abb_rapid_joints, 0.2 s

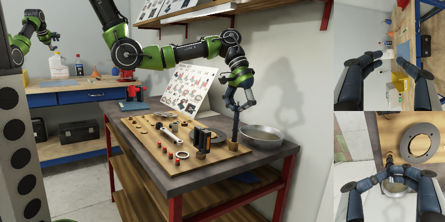R joints 68 18 84 -37 -85 -116, 217 -732 1011, 0 -1 -100, 70 71 -1, 5, tips 0 -11 129, 12 10 130, -12 11 131. L joints 20 8 124 0 -99 0, 611 411 1242, 90 33 -30, -29 -10 -95, 30, tips 0 24 145, 12 -23 146, -12 -23 146. Torso joints 802. Base. Camera -504 -705 1223, 91 29 -30, 31 -95 1
T_ROB_R: MoveAbsJ [68.0,17.8,84.4,-36.6,-84.6,-115.6], vmax, fine, tool0;
T_ROB_R: g_MoveTo 4.9;
T_ROB_R: Set_thumb [0.0,-11.3,129.0];
T_ROB_R: Set_index [11.5,9.9,130.3];
T_ROB_R: Set_middle [-11.5,11.3,130.6];
T_ROB_L: MoveAbsJ [19.9,8.0,123.6,-0.2,-99.2,-0.1], vmax, fine, tool0;
T_ROB_L: g_MoveTo 29.7;
T_ROB_L: Set_thumb [0.0,24.0,145.5];
T_ROB_L: Set_index [11.5,-22.9,146.1];
T_ROB_L: Set_middle [-11.5,-22.9,146.1];
Set_torso [802.3];
Set_base [0.0,0.0,0.0];

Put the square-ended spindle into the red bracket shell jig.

T_ROB_R: MoveAbsJ [67.2,17.4,87.9,-36.5,-87.0,-117.7], vmax, fine, tool0;
T_ROB_R: g_MoveTo 0.0;
T_ROB_R: Set_thumb [0.0,-8.0,127.1];
T_ROB_R: Set_index [11.5,8.5,128.9];
T_ROB_R: Set_middle [-11.5,7.5,128.6];
T_ROB_L: g_MoveTo 30.2;
T_ROB_L: Set_thumb [0.0,23.6,145.4];
T_ROB_L: Set_index [11.5,-23.2,146.2];
T_ROB_L: Set_middle [-11.5,-23.2,146.2];
Set_base [-0.1,-0.1,0.0];
